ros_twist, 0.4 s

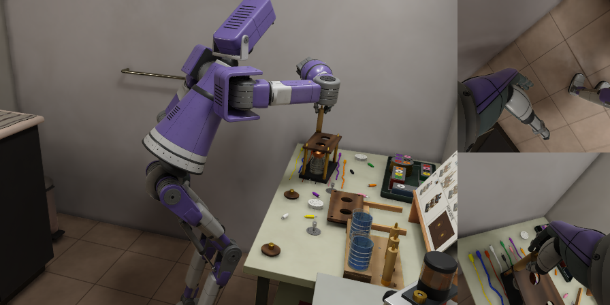R 575 32 1014, 0 0 -100, 98 -18 0, 23, tips 13 25 125, 24 62 125, 6 62 126, -10 43 56. L 17 365 485, -53 -61 -59, -30 -52 80, 96, tips 15 12 123, 21 -106 124, 4 -106 125, -13 -107 122. Base. Camera -554 -1482 1512, 38 85 -37, 92 -39 5

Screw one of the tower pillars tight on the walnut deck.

right_twist: {linear: {x: -0.002, y: 0.003, z: -0.002}, angular: {x: -0.02, y: 0.00, z: 1.85}}
right_gripper: {position: 0.035}
right_thumb: {thumb_x: 0.005, thumb_y: -0.005, thumb_z: 0.000}
right_index: {index_x: 0.000, index_y: 0.016, index_z: 0.000}
right_middle: {middle_x: 0.000, middle_y: 0.024, middle_z: 0.000}
right_ring: {ring_x: 0.000, ring_y: -0.004, ring_z: 0.017}
left_twist: {linear: {x: 0.000, y: 0.000, z: 0.000}, angular: {x: 0.00, y: 0.00, z: 0.00}}
left_gripper: {position: 0.096}
left_thumb: {thumb_x: 0.000, thumb_y: 0.000, thumb_z: 0.000}
left_index: {index_x: 0.000, index_y: 0.000, index_z: 0.000}
left_middle: {middle_x: 0.000, middle_y: 0.000, middle_z: 0.000}
left_ring: {ring_x: 0.000, ring_y: 0.000, ring_z: 0.000}
cmd_vel: {linear: {x: 0.000, y: 0.000}, angular: {z: 0.000}}
